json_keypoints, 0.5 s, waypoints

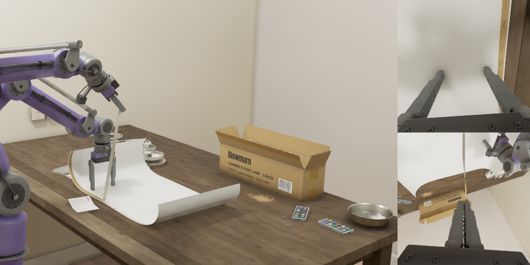R 422 -132 382, 73 17 -66, 18 89 42, 1. L 564 133 13, 0 0 -100, -98 19 0, 79. Camera -850 -1520 768, 75 62 -24, 64 -77 2
{"right": {"points": [334.0, -152.8, 461.6, 420.0, -141.8, 377.9, 423.7, -122.9, 387.0]}, "left": {"points": [563.9, 133.0, 133.1, 515.1, 142.3, 13.1, 612.5, 123.1, 13.0]}}

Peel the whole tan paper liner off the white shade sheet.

{"right": {"points": [337.8, -163.5, 516.5, 420.2, -143.7, 430.9, 423.4, -126.4, 440.5]}, "left": {"points": [563.7, 133.2, 128.1, 515.1, 142.3, 8.1, 612.5, 123.1, 8.2]}}
